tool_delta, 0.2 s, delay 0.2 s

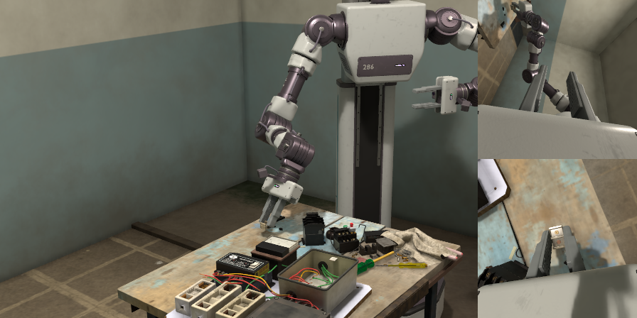R 46 713 1643, -45 82 -36, -63 -1 78, 22. L 508 424 1886, -95 0 -32, 0 -100 0, 36. Camera 1365, -1 30 95, 100 4 0

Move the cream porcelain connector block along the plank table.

R475501472520500472494 L500500500
